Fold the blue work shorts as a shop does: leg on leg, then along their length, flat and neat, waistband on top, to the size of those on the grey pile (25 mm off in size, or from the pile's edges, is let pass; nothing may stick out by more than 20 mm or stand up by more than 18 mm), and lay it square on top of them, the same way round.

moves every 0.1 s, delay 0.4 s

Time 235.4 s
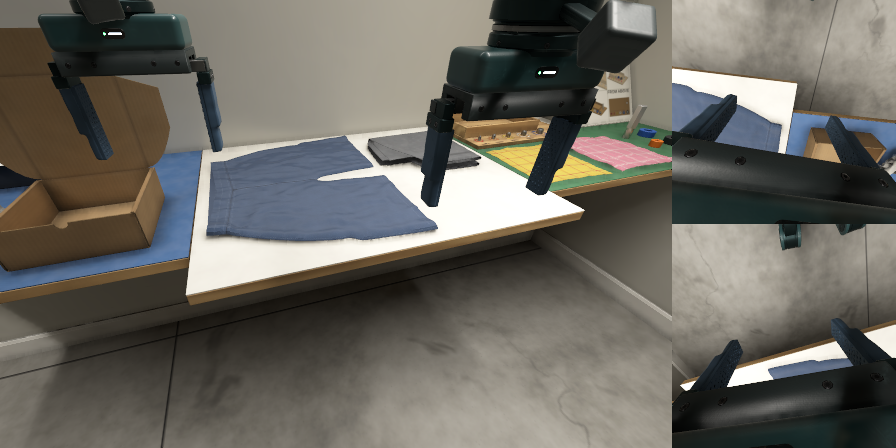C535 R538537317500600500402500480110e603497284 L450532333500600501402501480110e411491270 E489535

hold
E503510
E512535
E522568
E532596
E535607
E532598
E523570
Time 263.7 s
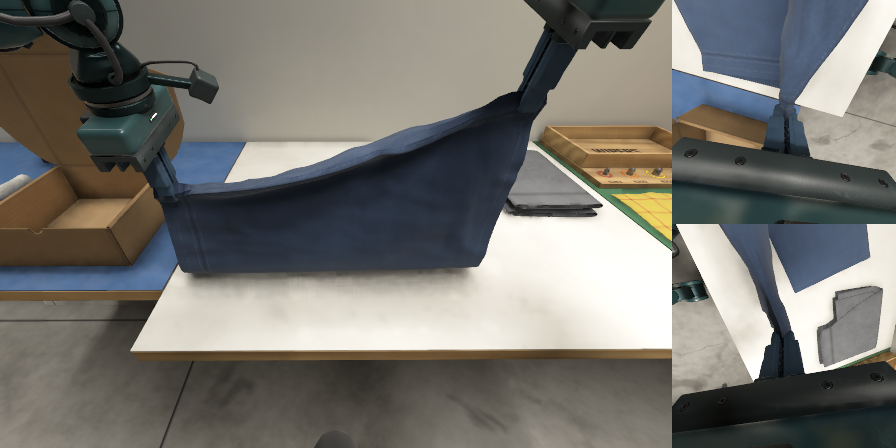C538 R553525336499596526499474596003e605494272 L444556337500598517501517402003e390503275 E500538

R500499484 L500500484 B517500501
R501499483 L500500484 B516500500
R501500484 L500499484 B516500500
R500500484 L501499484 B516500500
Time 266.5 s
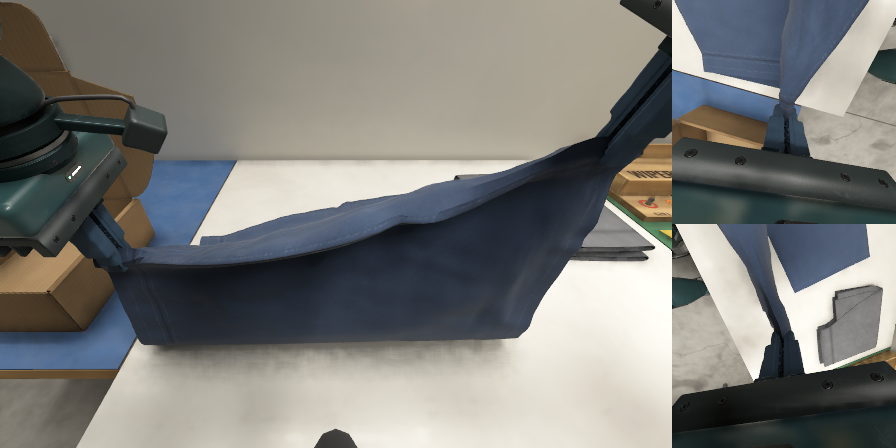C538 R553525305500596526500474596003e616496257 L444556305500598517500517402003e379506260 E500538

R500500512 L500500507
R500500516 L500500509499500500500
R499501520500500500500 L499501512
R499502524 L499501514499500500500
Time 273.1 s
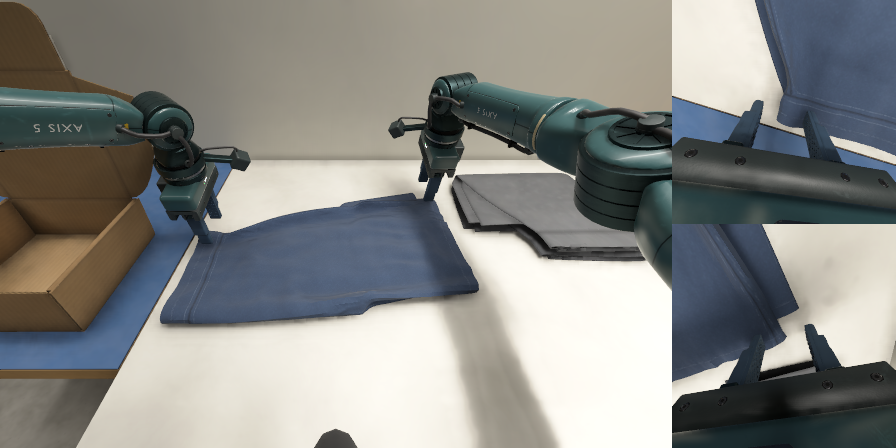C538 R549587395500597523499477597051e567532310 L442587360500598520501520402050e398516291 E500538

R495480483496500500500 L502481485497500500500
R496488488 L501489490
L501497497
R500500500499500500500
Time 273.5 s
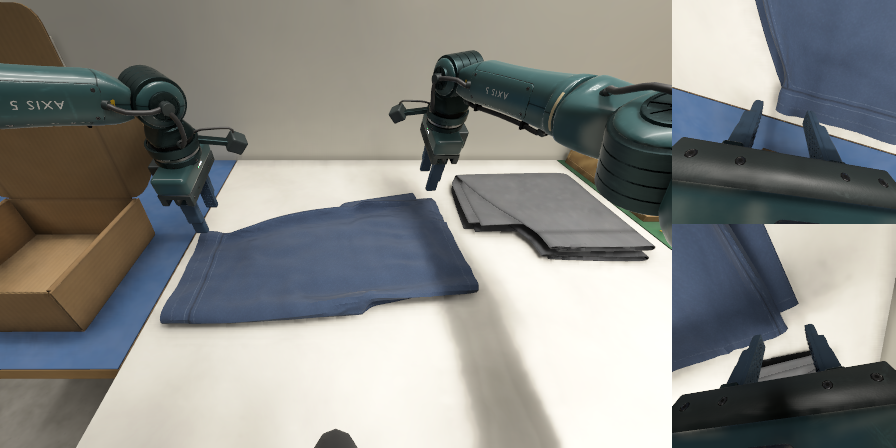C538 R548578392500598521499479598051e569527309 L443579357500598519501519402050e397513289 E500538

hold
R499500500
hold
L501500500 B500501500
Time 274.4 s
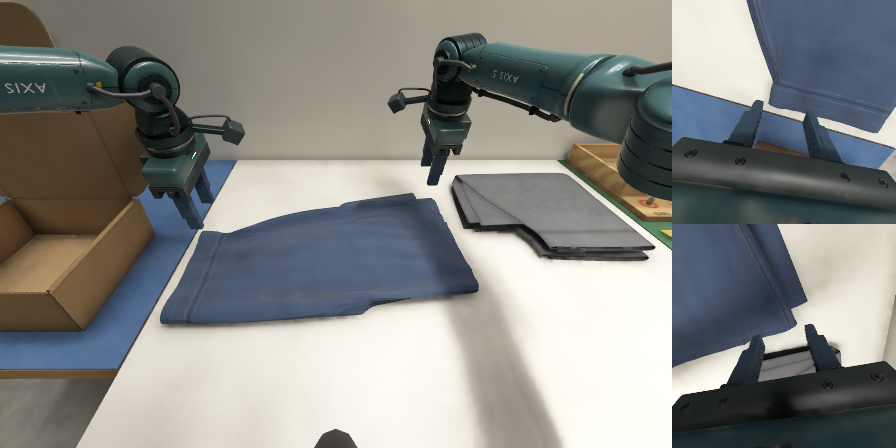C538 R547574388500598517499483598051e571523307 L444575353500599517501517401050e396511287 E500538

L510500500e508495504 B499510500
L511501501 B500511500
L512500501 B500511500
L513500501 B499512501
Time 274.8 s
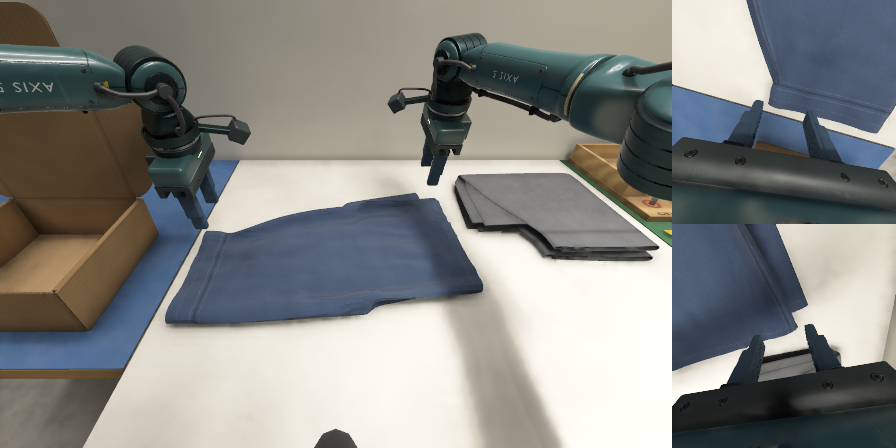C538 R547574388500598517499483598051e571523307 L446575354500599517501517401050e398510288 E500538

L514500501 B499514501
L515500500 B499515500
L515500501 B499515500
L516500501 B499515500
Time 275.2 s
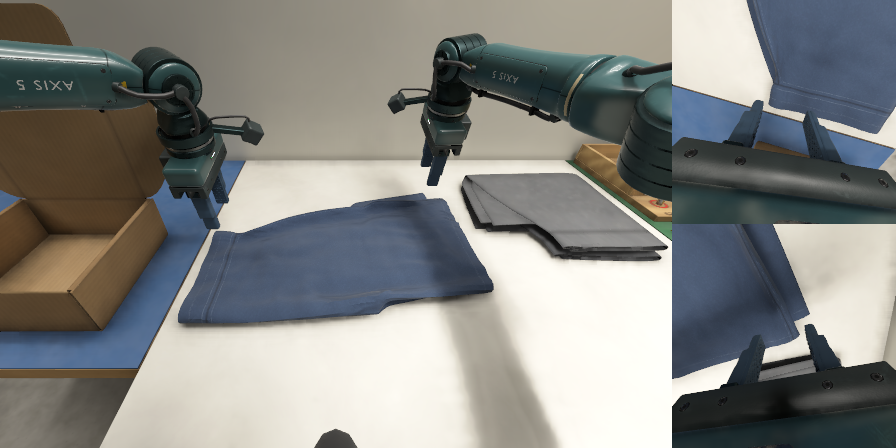C538 R547574388500598517499483598051e571523307 L451575354500599517501517401050e401509290 E500538

L516500501 B499516500
L517500501 B499517500
L517500501 B499517501
L516500501 B499516501
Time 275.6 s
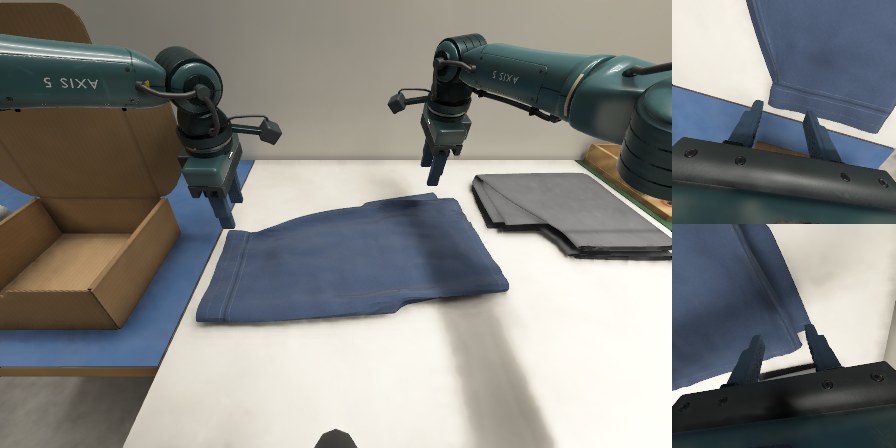C538 R547574388500598517499483598051e571523307 L457575354500599517501517401050e405509293 E500538

L517500501 B499516500
L517500501 B499516500
L516500501 B499516500
L515500501 B499515500
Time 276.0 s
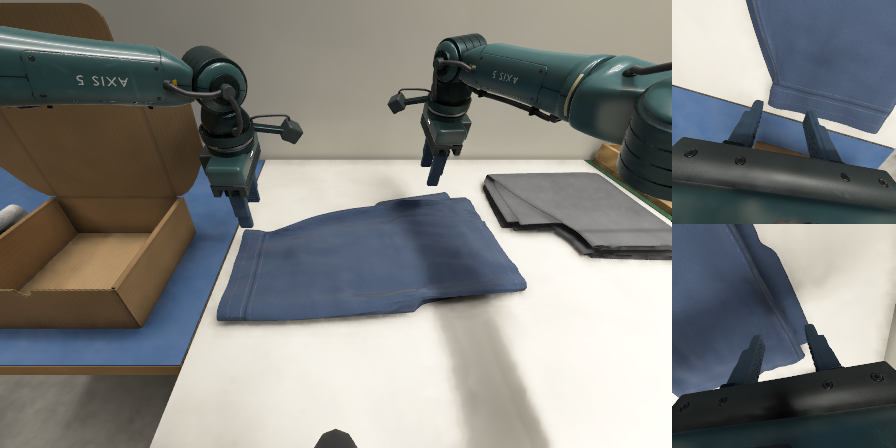C538 R547574388500598517499483598051e571523307 L464575355500599517501517401050e411508295 E500538

L514500501 B499514500
L514500501 B499514500
L514500501e513497503 B499513500
L512500501 B499512501
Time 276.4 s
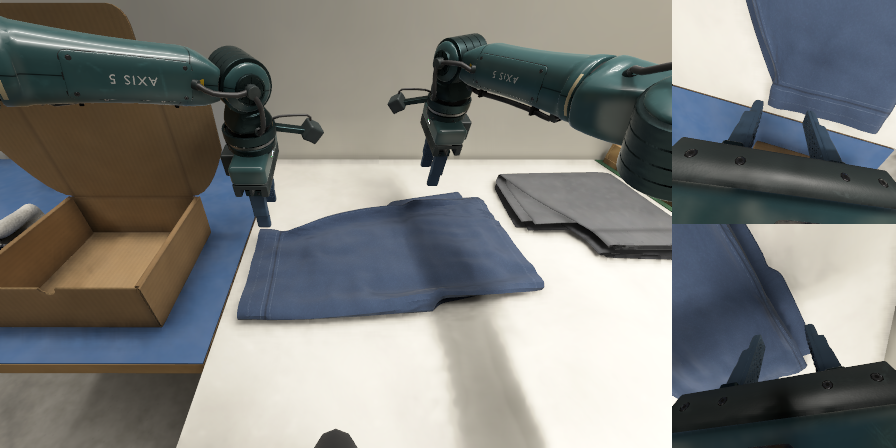C538 R547574388500598517499483598051e571523307 L471575355500599517501517401050e416508298 E500538

L511500501 B500510501
L509500500 B500509500
L508500500 B500508500
L507500500 B499507500
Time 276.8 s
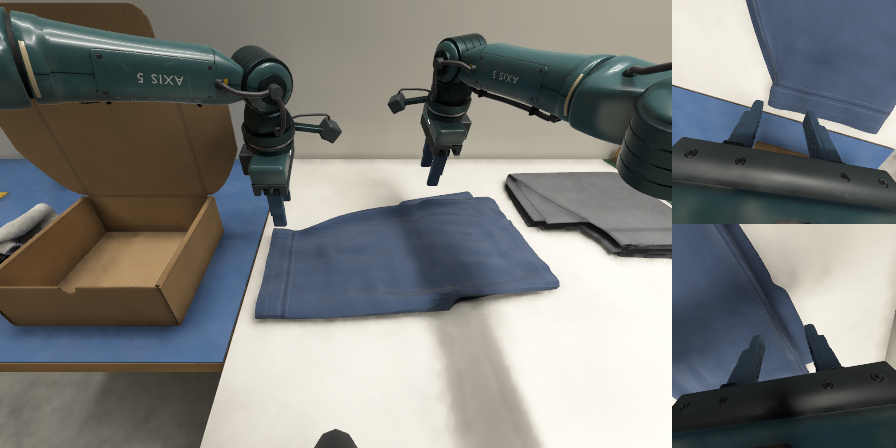C538 R547574388500598517499483598051e571523307 L478575356500599516501516401050e421508300 E500538

L505500500 B499506500
L504500500 B500504500
L502500501 B500502500
hold
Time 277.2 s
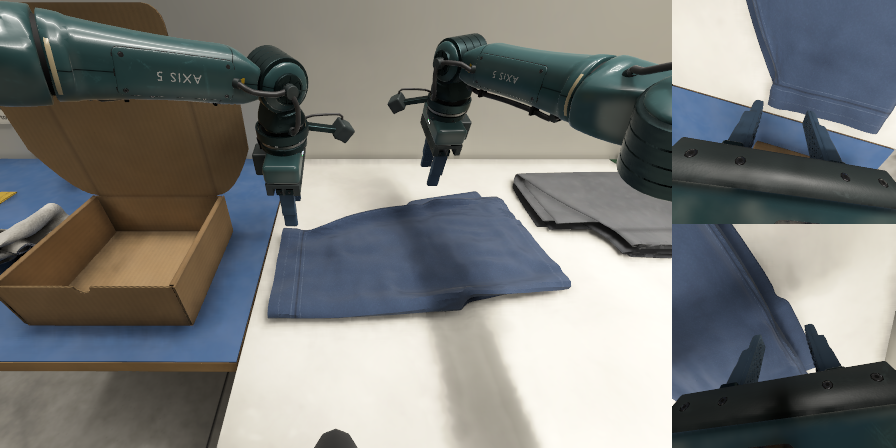C538 R547574388500598517499483598051e571523307 L482575356500599517501517401050e424508301 E500538

L501500500
hold
L500500500
hold
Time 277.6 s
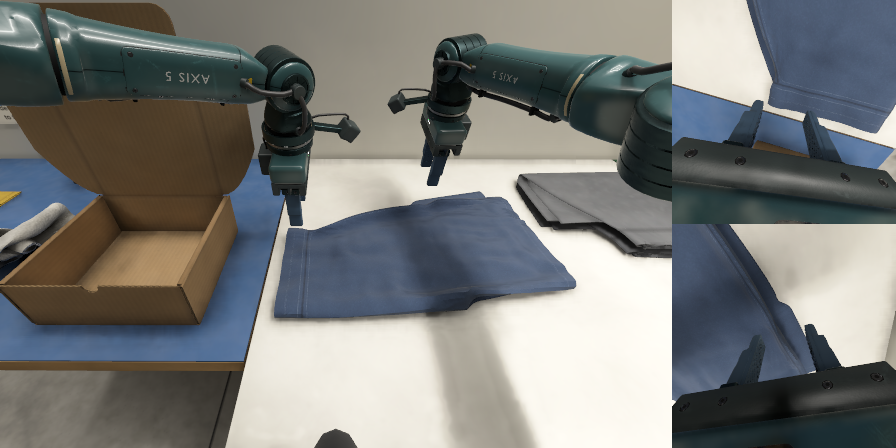C538 R547574388500598517499483598051e571523307 L483575356500599517501517401050e426508301 E500538

hold
R499500495500502501500 L500500500500502500500
R498500488501503501500 L500500500500504500500
R498499482501505502500 L500500500500506501500
R496500477501507503500 L500500500500508501500
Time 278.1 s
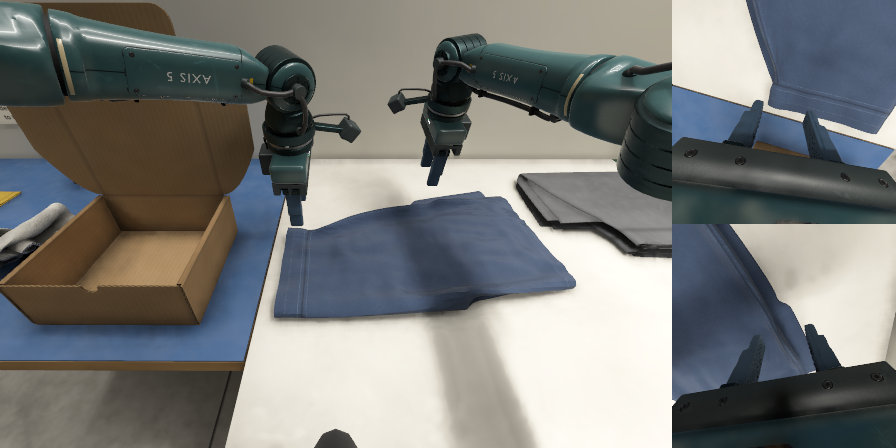C538 R547574388500598517499483598051e571523307 L484575356500599517501517401050e426508301 E500538

R494500471501509504500 L500500500501510501500
R493500466501510505503 L500500500501511501503
R491500461502511505500 L500500501501513501500
R488500459502512505500 L500501501500515501500
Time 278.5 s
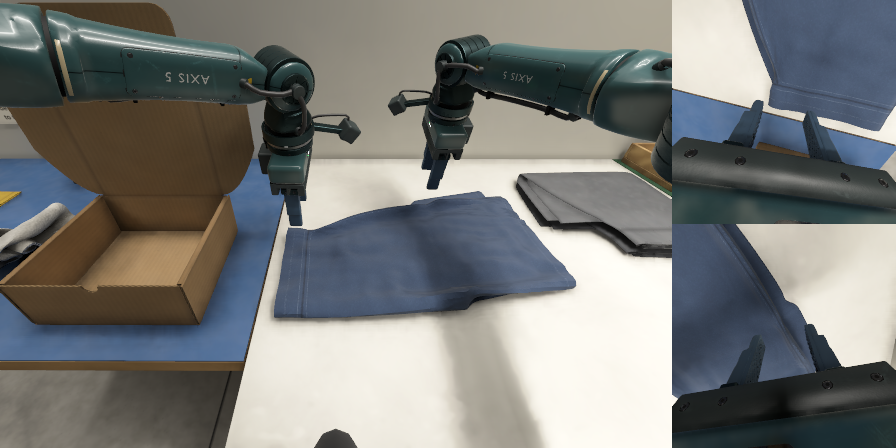C538 R546574383500598518504482598051e578520305 L483575356500599517496517401050e426508301 E500538

R486500459501513506500e520487483 L500501500500516501500
R485500461501514506500 L500501500501515501500
R484500463501514506500 L500501500501515501500
R483500466501514506500 L500501501500516501503
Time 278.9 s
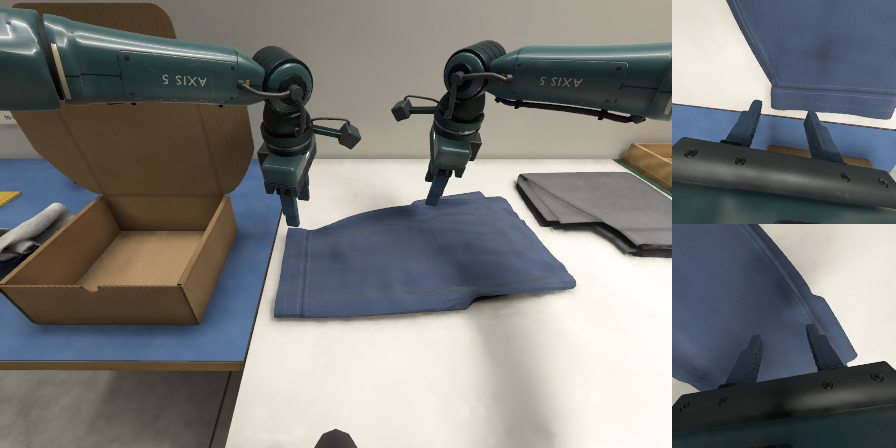C538 R543574369496598522520480596054e591515298 L483575356502598518479518404053e424509301 E500538

R483500469502514506500 L500501501500516501500
R482500471502514506503 L500501500501515501500
R482500475502513506500 L499502500501515501500
R481500478502514506500e493489498 L499502501501516501500
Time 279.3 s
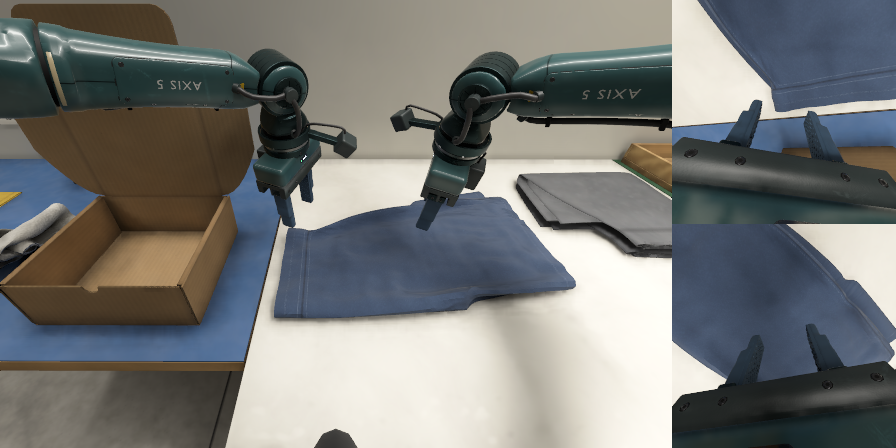C538 R537574352493596525540480589054e598510291 L484575356504598518457518412053e423511302 E500538

R479501481502515504500e486486501 L500502501501516501500
R478502482502515502500e479485504 L500502500501515501500
R477503483503516502500 L499503501501515501500
R475503484504517502500 L499504501501515500500
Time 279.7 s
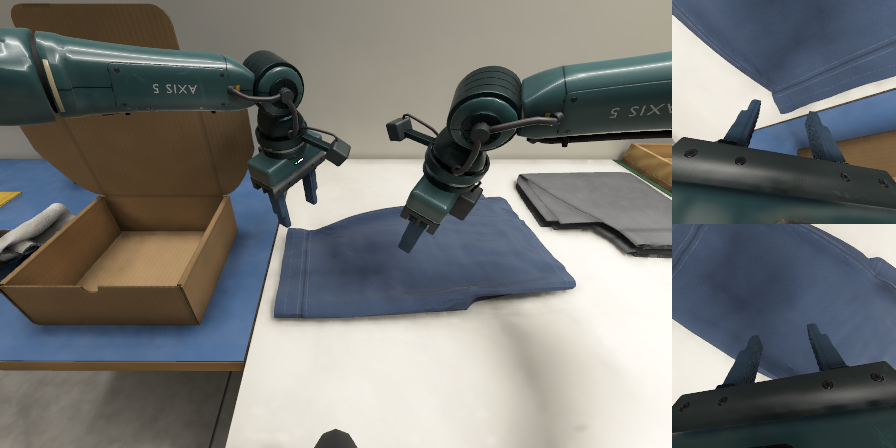C538 R529574339490595531559481578057e599506288 L483576357507598518437518425056e421513302 E500538

R473505485504516502500 L499505501500515500500
R471506485503516502503 L498505501500516501503
R470507487503516502500 L499505501501516501500e497503500
R469508488503516502500 L499506500501515500500e497503500
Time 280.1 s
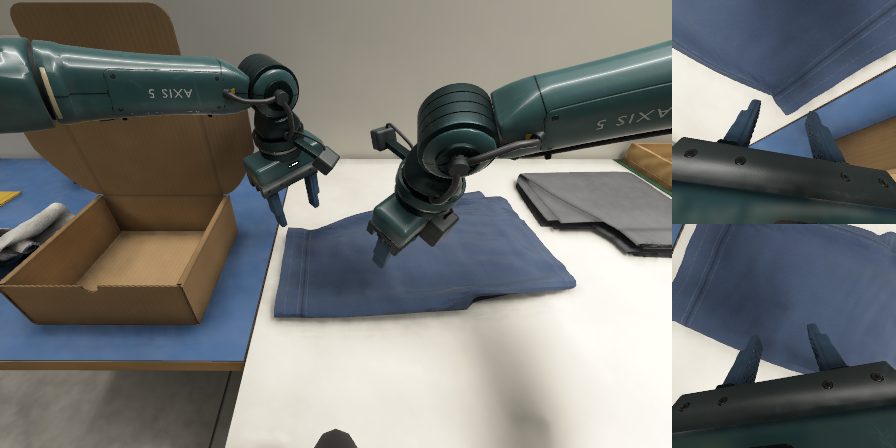C538 R520575331494593537576481562057e591500290 L483577357509598517420518442056e419515302 E500538

R467509489503516502500 L499507500501515500500
R467509491504516502500 L498507501501515500500
R469508493503515501500e453500501 L498506501501514500500
R471508495503513501500 L499506501501512500500
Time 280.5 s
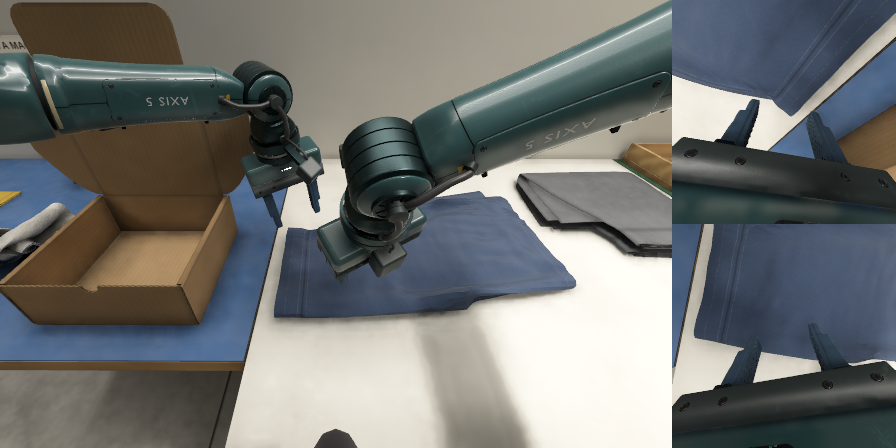C538 R507577325501591542589480540060e574496294 L483579357512598516409517463059e418517303 E500538

R476506497503511501500 L499505501500510500500
R480506498502509502500 L499504501500509500500
R484504499501507501500 L500503500500507500500
R488503500501504501500 L500502500501504500500
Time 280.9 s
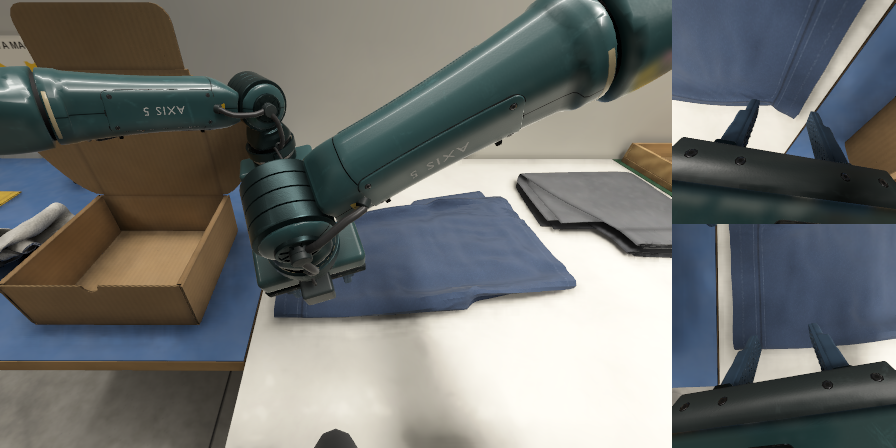C538 R493581321509588546597481517060e553495296 L482582358516598514403518484059e416520303 E500538

R494502500 L500501500
R498501500500501500500 L500501500500501501500
R500500500
L500500500500500500500
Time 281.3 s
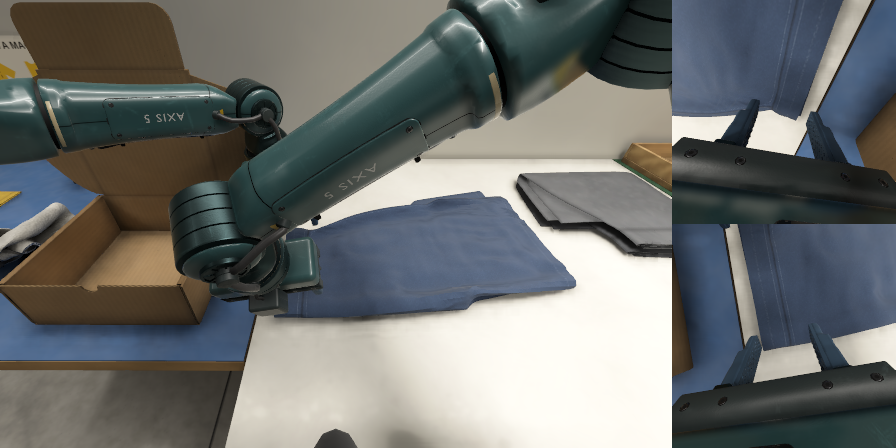C538 R484584320515587547598482502060e541498296 L482584358517598512402518498059e416522303 E500538

hold
hold
R500502501 L499502501
R499505501 L498505501
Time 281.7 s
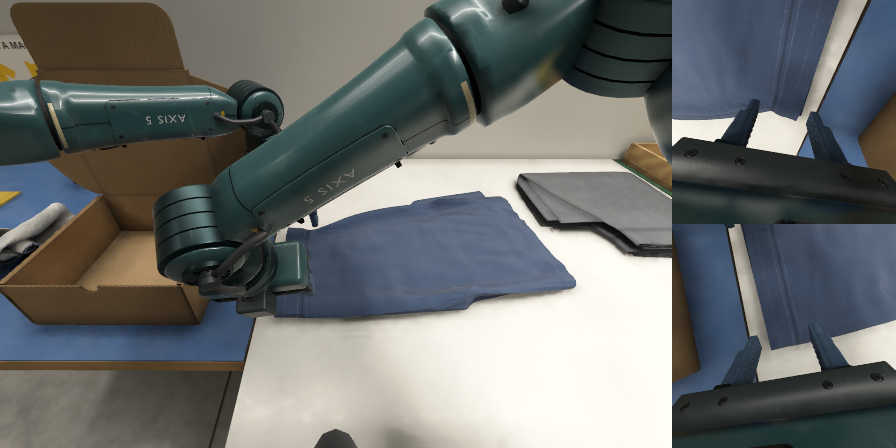C538 R483584320515587547598482500060e539499295 L482584358517598512401517500059e416522303 E500538

R498507501 L497508502
R498508501500499500500 L497510502
R499510501 L498511501
R500510500 L499511500
R500510500 L500511500500500499500
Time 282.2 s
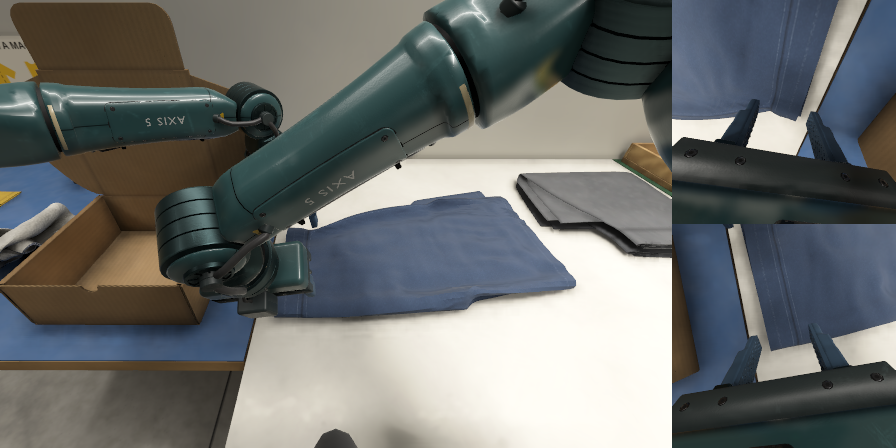C538 R482585320515587547598482500060e538499296 L481585358517598512401517500059e415523303 E500538

R500509500 L500511500
R500508500 L500509500
R500506500 L500507500
R500504500
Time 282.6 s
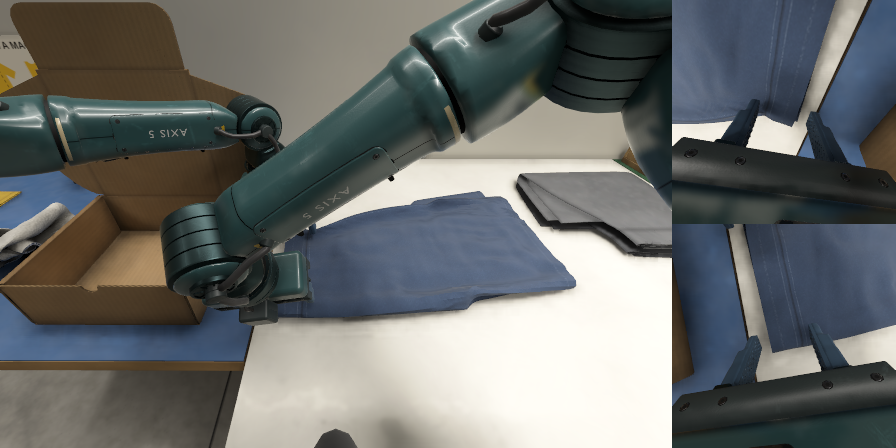C538 R482589320515587547598482501060e537501297 L480589359517598512401517500059e415525304 E500538

hold
hold
R500502500500500500495 L500502500500500500495
R500503500500500500489 L500503500500500500489
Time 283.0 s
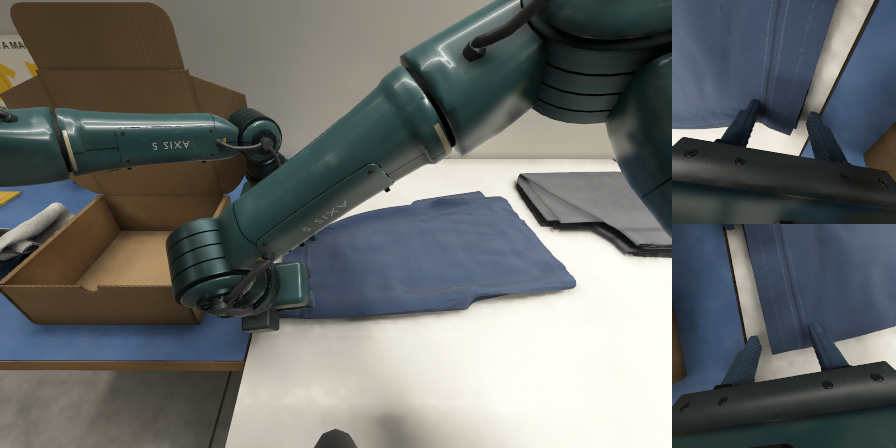C538 R482592320515587547598482501060e536503297 L480593359518598512402518500059e415527304 E500538

hold
hold
hold
R502502500500500499493 L501503500499500499494
hold
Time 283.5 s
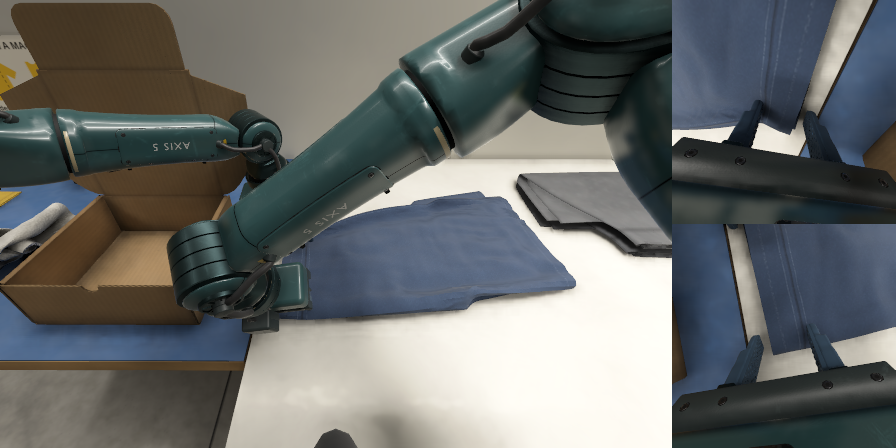C538 R482593321514587547599483501050e536503298 L480593359517598513402517500048e415527304 E500538

R502502501
hold
R502502501500500499494 L502503500500500500493
hold
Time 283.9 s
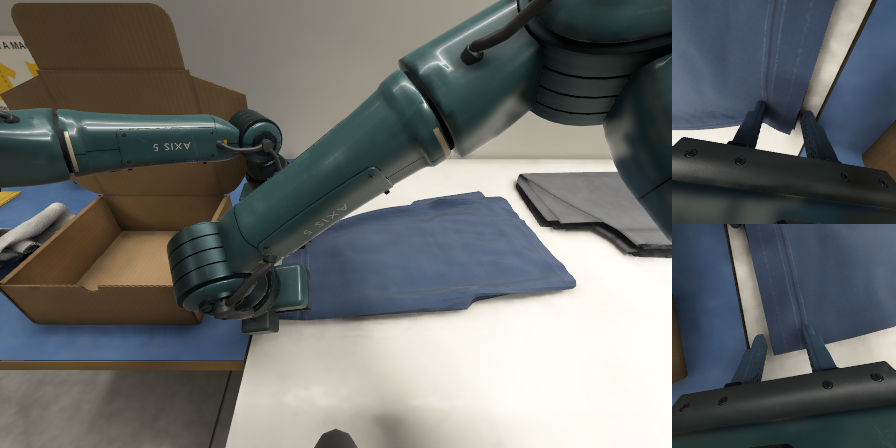C538 R482593321514587548599483501042e536503298 L480594359517598512401517500043e415527304 E500538

R502502500500500499497 L502502500500500499497
hold
hold
R502502500499500499494 L501502500500500499494
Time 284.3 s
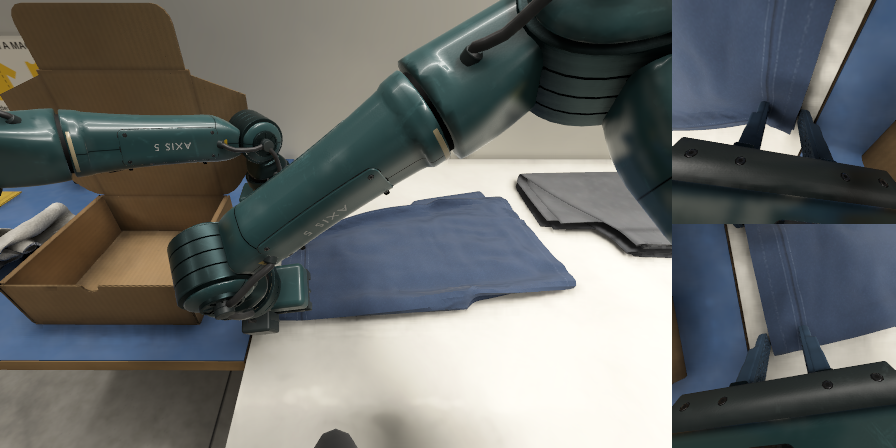C538 R482593321514587548599483501037e536503298 L480594359516598512401517499037e415527304 E500538

hold
L501502500500500500500
R501502501500501499493 L501503500500500500493
hold
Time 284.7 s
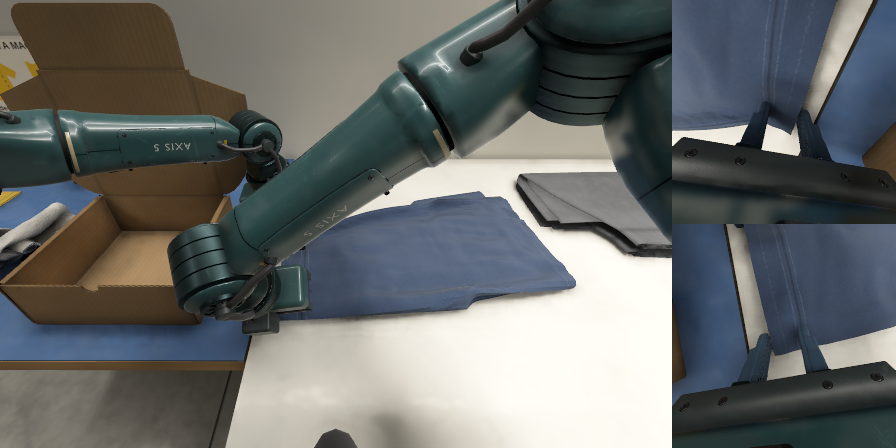C538 R482593321514587548599483501030e536503298 L480594359517598512402517499030e415527304 E500538

R501502501500500500500
hold
hold
R501502501500500499493 L500502501500500500490
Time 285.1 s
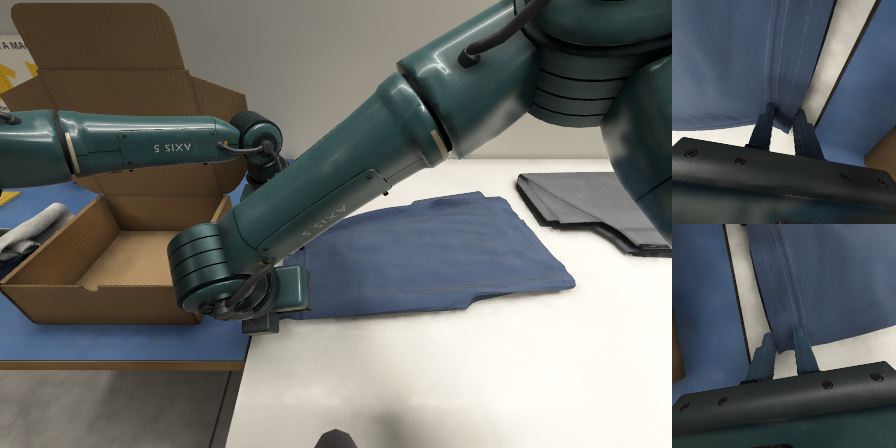C538 R482593321515587547599483501022e535503298 L481594359518598512402518499023e415528304 E500538

L500502501500500500490
L499503500
hold
hold
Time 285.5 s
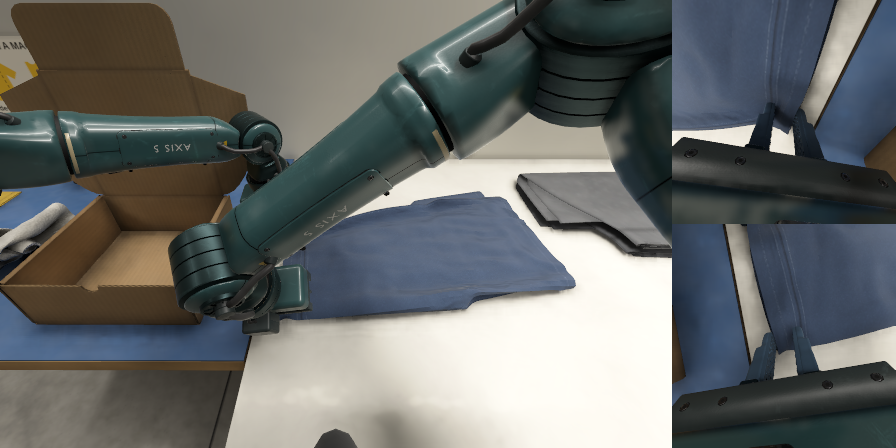C538 R482593321514587547599483501018e536503298 L481594359518598512402518499019e415528304 E500538

hold
L500503500499500501503
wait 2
R500500500 L500500500
L500500500500500500497
hold
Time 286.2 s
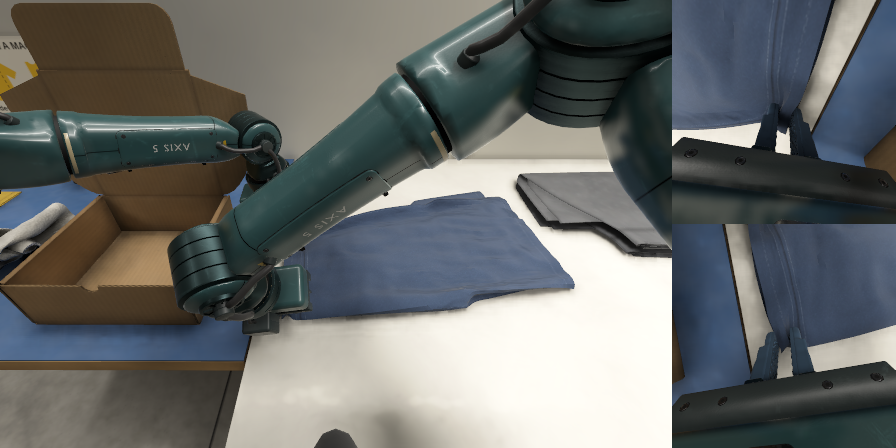C538 R482593321515587547599483501016e535503298 L481594359518598512402518499018e415528304 E500538

hold
hold
R500501501500500500494 L500502501500500500494
hold
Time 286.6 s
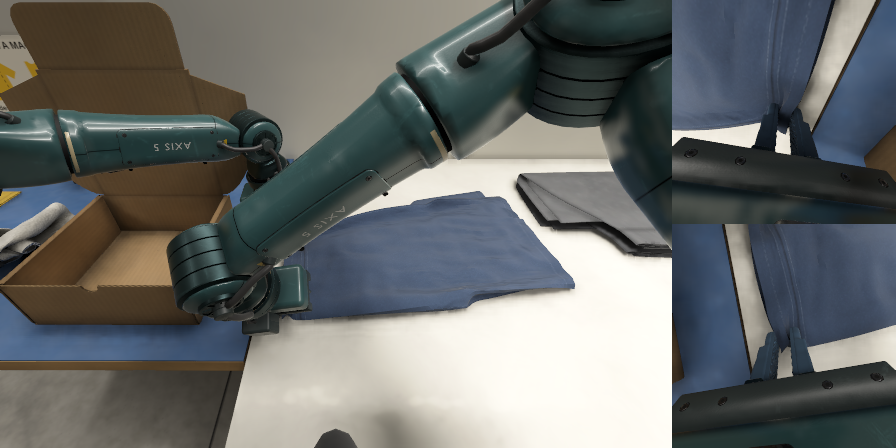C538 R482593320515587547598483501016e535503298 L481594359518598512402518499015e415528304 E500538

R500501500500500500497 L499503500500500501500
R500501500500501500494 L499503500500500501494
R500501500499500500495 L500503501500500501494
R500501500499500501495 L500503501500500500494
R500501500500500501495
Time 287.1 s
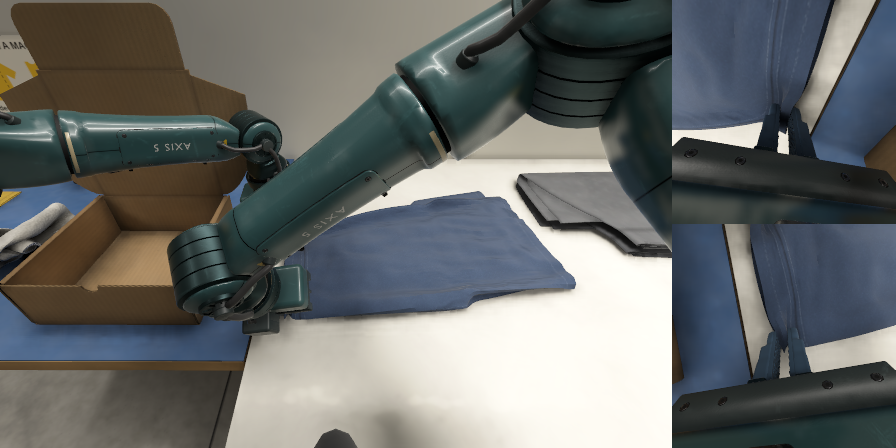C538 R482593321515587547598482501011e535504298 L481594359518598512402518499012e415528304 E500538

R500501500500500500495
hold
hold
hold
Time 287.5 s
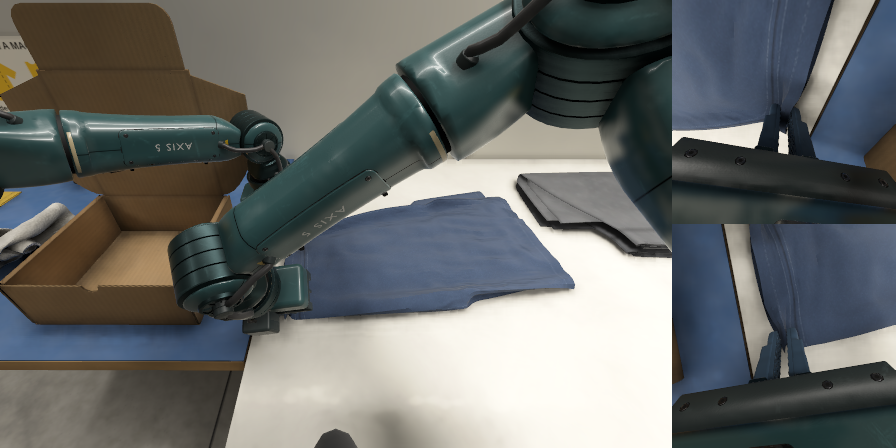C538 R482594321515587547599483501010e535504298 L480594359517598512402517500011e415528304 E500538

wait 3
R500497501 L500499500
R500492500 L500493500
R501486500 L501487500
R502482500 L502481500
R503480500 L502479499
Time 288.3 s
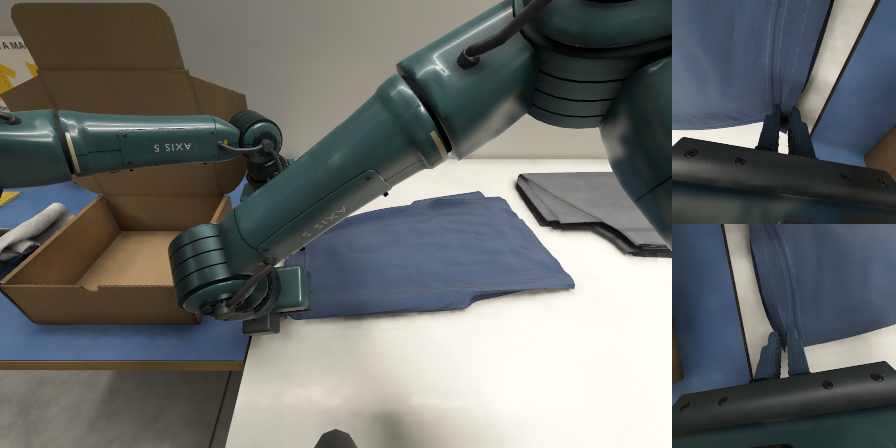C538 R482593321515587547598483501010e535504298 L480594359518598512402518500011e415528304 E500538

R503479499 L503479499
R504480499 L504480499
R506480499500500499500 L505480500500499500500
R507480499500499499500 L506480500500499499500
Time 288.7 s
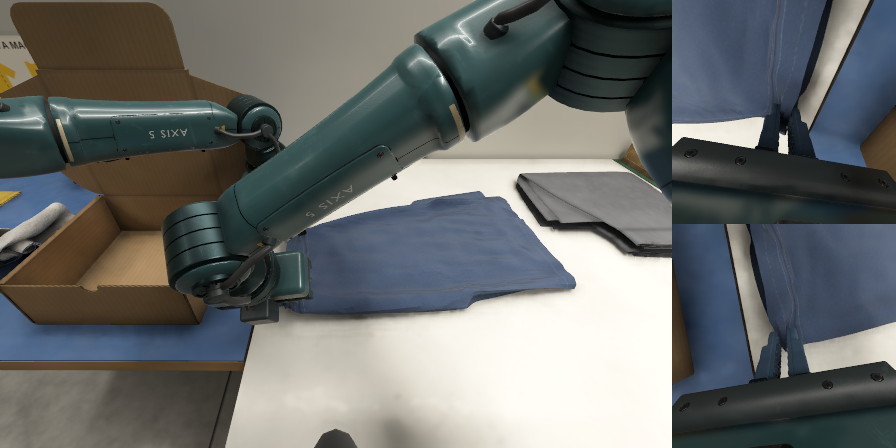C538 R482587320515587547599483501009e538501297 L481588359517598512402518500011e415525304 E500538

R508480500500499499500 L507480499500499499500
R509482499500499498500 L507481499500498499500
R509482499500498498500 L507482499500498498500
R507486499 L506486499
